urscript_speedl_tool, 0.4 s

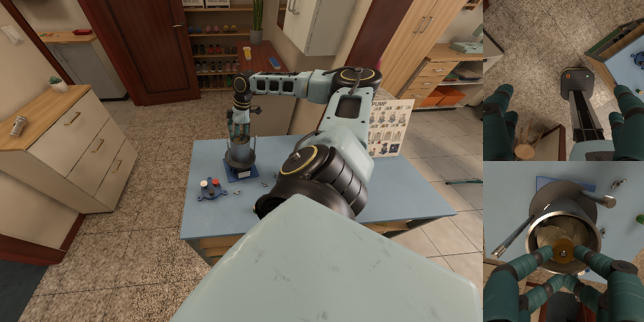R -21 463 528, -16 99 -7, 39 0 -92, 20, tips 19 -18 131, 19 18 131, -19 5 127, -19 -6 127. L -424 136 -17, 0 100 0, 55 0 84, 112, tips 19 66 131, 19 -66 131, -19 -66 131, -19 66 131. Base. Head -57 50. Camera 696, 0 77 64, 100 0 0

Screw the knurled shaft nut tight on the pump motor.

speedl(in_tool([0.016, -0.034, -0.003, 0.37, 0.00, 2.16]), a=5) # right
rq_move(244) # right
set_thumb([-0.001, 0.002, 0.000]) # right
set_index([0.000, 0.001, 0.002]) # right
set_middle([0.000, 0.002, 0.003]) # right
set_ring([0.000, -0.001, 0.001]) # right
speedl(in_tool([0.000, 0.000, 0.000, 0.00, 0.00, 0.00]), a=5) # left
rq_move(0) # left
set_thumb([0.000, 0.000, 0.000]) # left
set_index([0.000, 0.000, 0.000]) # left
set_middle([0.000, 0.000, 0.000]) # left
set_ring([0.000, 0.000, 0.000]) # left
set_base([0.000, 0.000, 0.000])
set_head([0.00, 0.00])
